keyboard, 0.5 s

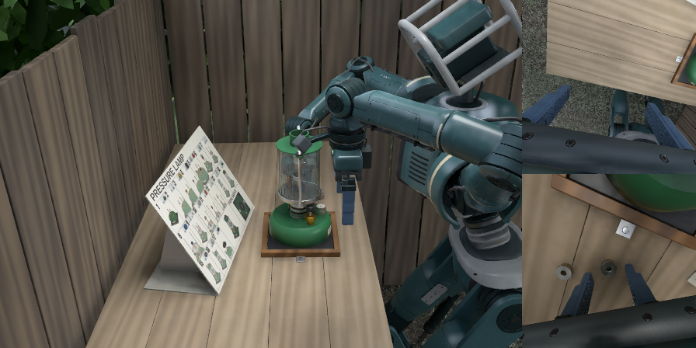R 82 840 1531, 0 100 0, -85 0 -53, 47. L 138 550 956, 0 100 0, 4 0 100, 110. Base. Camera 881, -2 45 89, 100 4 0

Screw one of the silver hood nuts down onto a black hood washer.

R> d1 f24 x13
